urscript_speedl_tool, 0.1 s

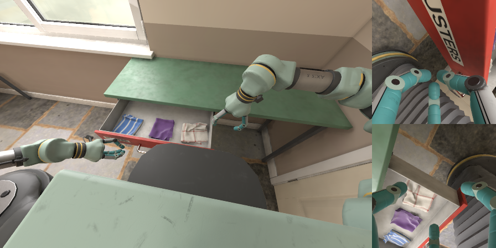R 172 435 310, -13 99 8, -18 5 -98, 89, tips 0 -52 146, 46 26 146, -45 27 146. L -318 576 231, 56 76 32, 15 -47 87, 11, tips 0 14 147, 12 -7 147, -12 -7 146. Base. Head 10 56. Camera 1244, 0 83 56, 100 0 0

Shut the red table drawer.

speedl(in_tool([0.000, 0.000, 0.000, 0.00, 0.00, 0.00]), a=5) # right
rq_move(96) # right
set_thumb([0.000, 0.000, 0.000]) # right
set_index([0.000, 0.000, 0.000]) # right
set_middle([0.000, 0.000, 0.000]) # right
speedl(in_tool([0.006, 0.020, 0.011, -0.03, 0.00, 0.02]), a=5) # left
rq_move(234) # left
set_thumb([0.000, 0.000, 0.000]) # left
set_index([0.000, 0.000, 0.000]) # left
set_middle([0.000, 0.000, 0.000]) # left
set_base([0.000, 0.000, 0.00])
set_head([0.00, 0.00])
